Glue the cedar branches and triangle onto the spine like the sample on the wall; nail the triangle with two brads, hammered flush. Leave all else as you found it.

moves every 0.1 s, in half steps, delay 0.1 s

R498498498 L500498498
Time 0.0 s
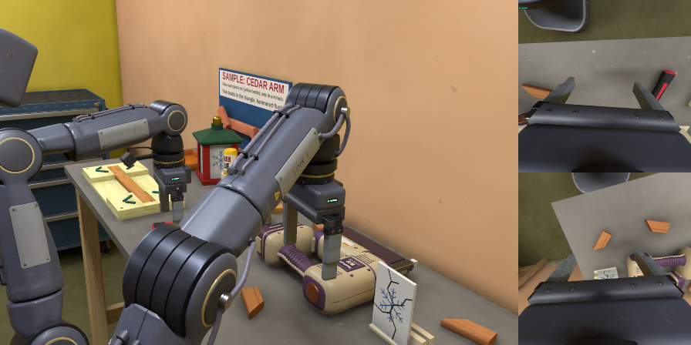C518 R520585416500600500460500591110e481559356 L453606498500600500460500592110e395555445

R498496498 L500496498
R500490498e500490500 L498490498e500490500
R500480496e500480498 L498480496e500480500
R498470496e500468498 L498468496e500470500
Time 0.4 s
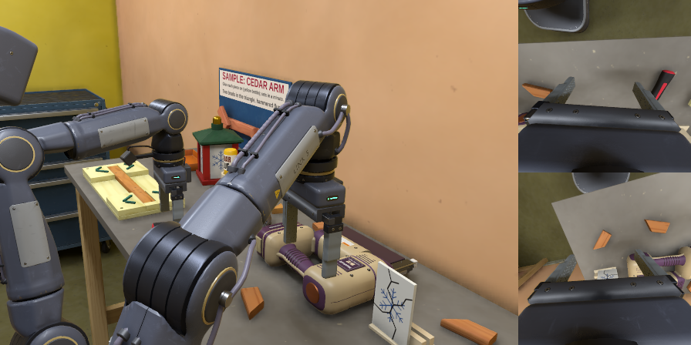C518 R520584416500600500460500591110e481559357 L453605498500600500460500591110e395554445

R498462496e500464500 L500462498e500464500
R498454498e502460502 L500452498e502458500
R500446498e500458506 L500444498e502456502
R500444498e496456506 L498442498e500456502
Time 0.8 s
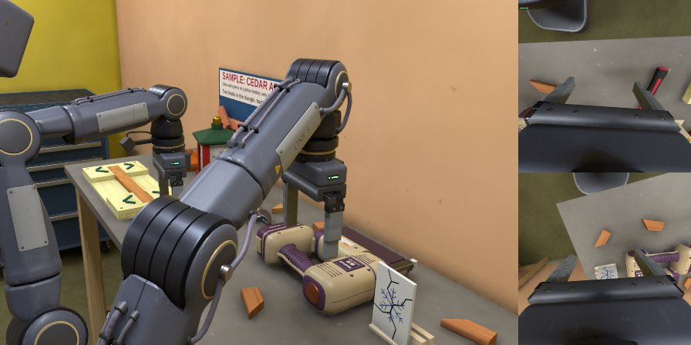C518 R520576416500600500460500591110e481552357 L453596498500600500460500592110e395547445

R498446498e496454504 L498448498e500454500
R498452498e500454500 L498454496e500454500
R500452496e500454500 L500452496e502454500
R500452496e500454500 L500452498e502454500
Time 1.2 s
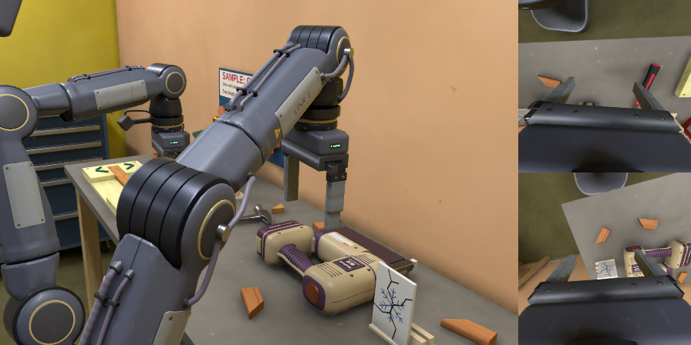C518 R520565416500600500460500591110e481542358 L453586498500600500460500592110e395537445

R498450498e500454500 L498450498e502452500
R498452498e502454498 L498452496e500454498
R500452498e502454498 L498452496e500454500
R500450496e500452500 L500450498e502452500
